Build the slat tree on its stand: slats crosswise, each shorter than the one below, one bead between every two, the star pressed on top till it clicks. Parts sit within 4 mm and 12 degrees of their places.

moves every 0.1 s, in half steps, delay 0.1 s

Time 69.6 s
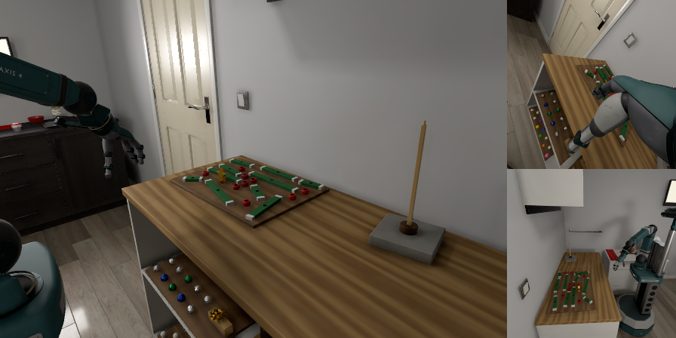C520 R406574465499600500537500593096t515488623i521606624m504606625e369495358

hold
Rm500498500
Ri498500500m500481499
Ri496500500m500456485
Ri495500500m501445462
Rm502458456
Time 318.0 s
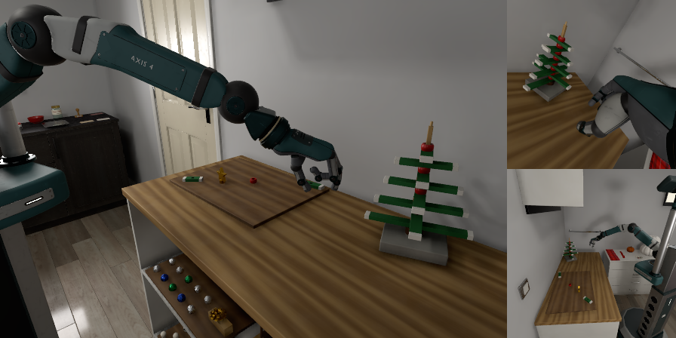C520 R529565401523595519593484466024t515520624i516574625m506543574e406491403

B504500508
B511500520
R500500502 B517501533
R502500504 B523501545
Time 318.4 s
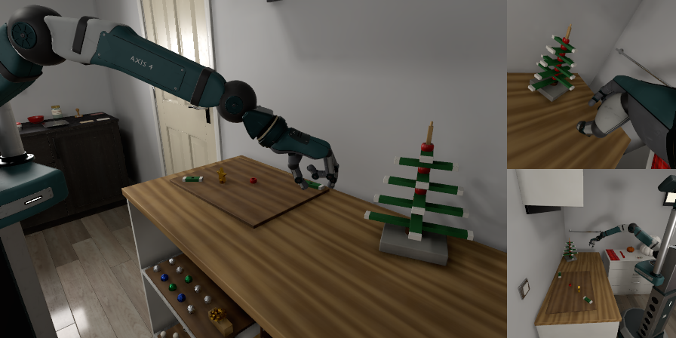C520 R531566407523595520594484470024t515520624i516574625m506543574e410491406

R502502502 B528501554
B532502562
R500500500 B536502570
R500500504 B539503575
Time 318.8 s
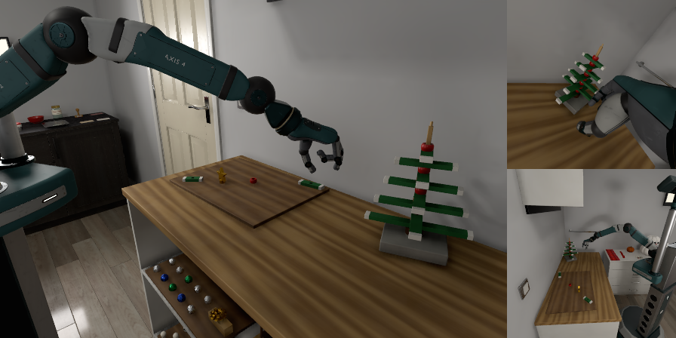C520 R541566438519595523598484486024t515520624i516574625m506543574e422491416

B540503578
B540503578
R498498500 B539503576
B537503574
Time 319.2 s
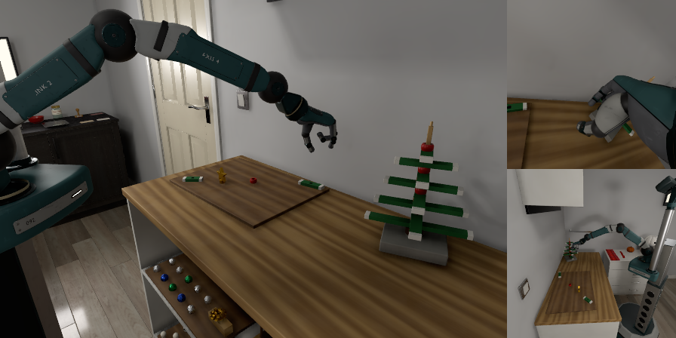C520 R545566480513595527598484509024t515520624i516574625m506543574e435491431

B535503568
B532502560
R500500498 B527502551
B522501542
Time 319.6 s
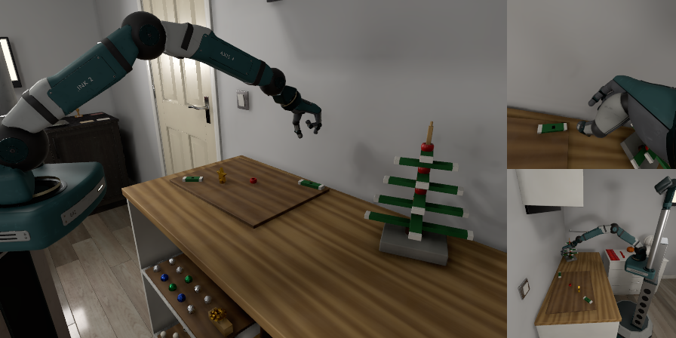C520 R542566515507595529595484528024t515520624i516574625m506543574e442491445

B516501531
R500498498 B510501520
hold
R500498496
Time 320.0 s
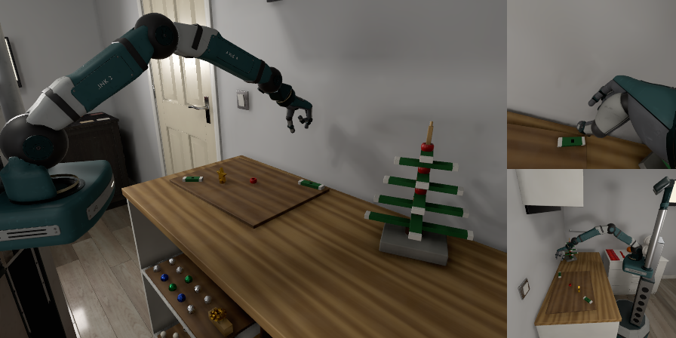C520 R539566529505596529592484536024t515520624i516574625m506543574e445491450

hold
R500500500
hold
hold
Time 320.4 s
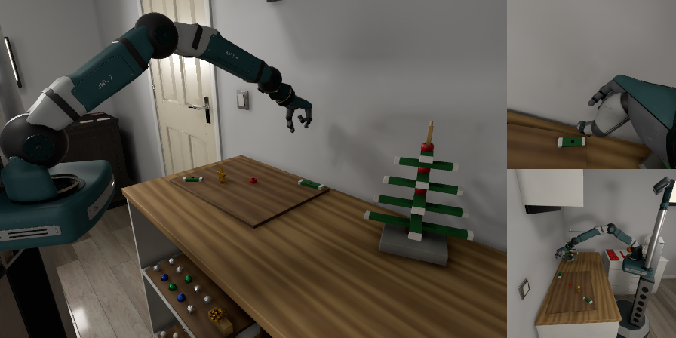C520 R538566529505596529592484536024t515520624i516574625m506543574e444491450

hold
hold
R500502500
R504516500494494498500
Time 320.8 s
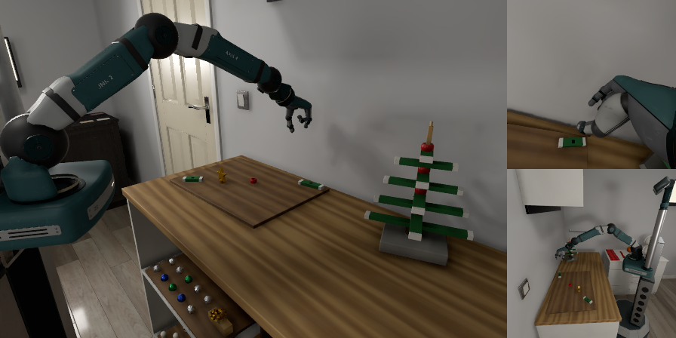C520 R538566529505595529592484536024t515520624i516574625m506543574e444491450

R508536500486486495500
R514564499475478491500
R516584499469470488500
R518596499465464486500
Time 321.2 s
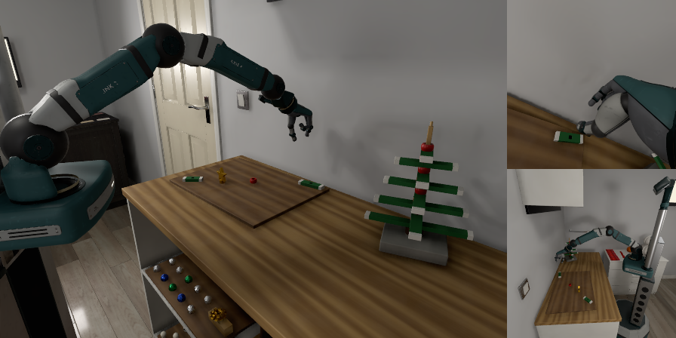C520 R541578529508599514584486552024t515520624i516574625m506543574e449500453

R520602497463462486500
R520600497465462488500
R518594499469464488500
R512572499475472491500
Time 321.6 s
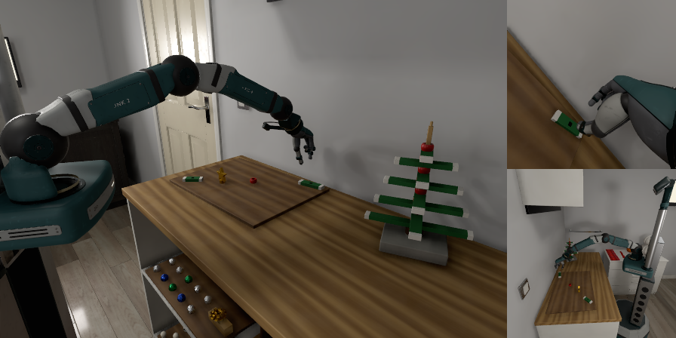C520 R545600527516598492565496576024t515520624i516574625m506543574e454518457

R508550498484480495500
R504524498492490496500
hold
hold
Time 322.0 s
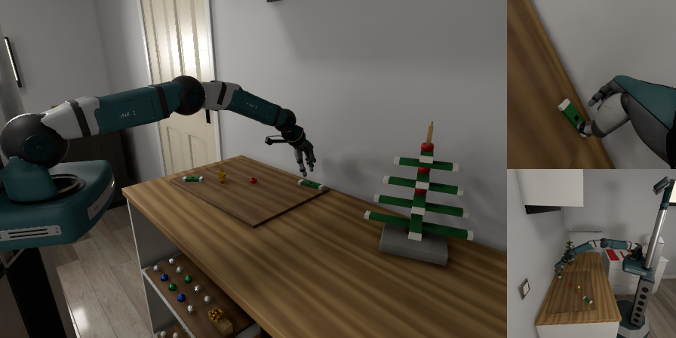C520 R546606527520597486558500582024t515520624i516574625m506543574e456526458

hold
hold
hold
R502500500
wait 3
